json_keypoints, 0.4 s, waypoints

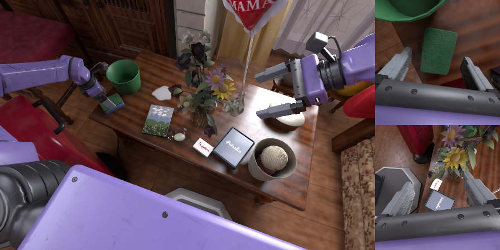R 437 -61 731, -11 74 -67, 97 23 9, 94. L 462 522 428, 17 -12 -98, -57 -82 0, 94. Camera 111 21 1099, 45 15 -88, 33 -95 0
{"right": {"points": [449.6, -149.2, 810.9, 381.3, -73.7, 725.6, 491.9, -48.0, 736.0]}, "left": {"points": [440.9, 536.4, 545.2, 429.0, 475.1, 427.9, 494.4, 568.5, 427.9]}}

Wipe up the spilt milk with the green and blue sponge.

{"right": {"points": [449.5, -149.4, 811.1, 381.2, -73.9, 725.7, 491.8, -48.2, 736.1]}, "left": {"points": [441.7, 536.5, 533.7, 431.1, 474.7, 416.6, 496.7, 568.0, 417.0]}}
